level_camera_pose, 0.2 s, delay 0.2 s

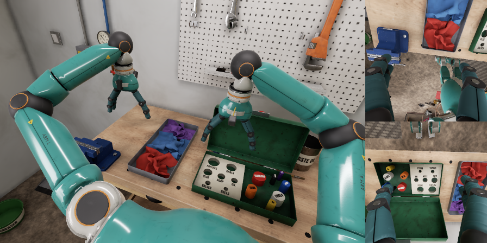R 160 370 464, 0 100 0, -96 0 29, 126, tips 0 -75 146, 12 74 147, -12 74 147. L -180 368 613, 0 100 0, 96 0 -29, 126, tips 0 75 145, 12 -74 147, -12 -74 147. Base. Camera 665, 3 55 83, 100 -5 0
R540592366500600500404500529126t500500500i500500500m500500500 L455592403500600500596500471126t500500500i500500500m500500500 B500500500

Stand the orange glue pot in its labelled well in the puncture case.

R542594366500600500404500528124t500506502i500495501m500495501
